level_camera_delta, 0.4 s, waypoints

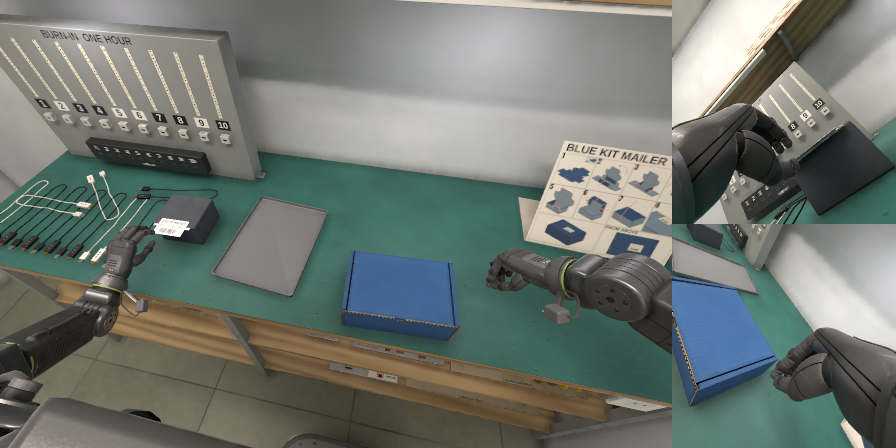R 302 515 282, -14 99 5, -39 -10 91, 0, tips 12 37 103, 19 43 106, 3 42 105, -11 42 102, -23 44 92. L -455 594 448, 16 44 89, -8 90 -43, 16, tips 13 -27 103, 17 -55 105, 3 -56 105, -10 -57 102, -23 -59 92. Base. Head 12 50. Camera 1477, 0 77 64, 100 0 0

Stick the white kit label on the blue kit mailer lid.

R500500500500499501500t500500499i500498499m500500500r500500500l500500500 L506505528500500500495t500499500i500500500m500501500r500501500l500501500 B500500500
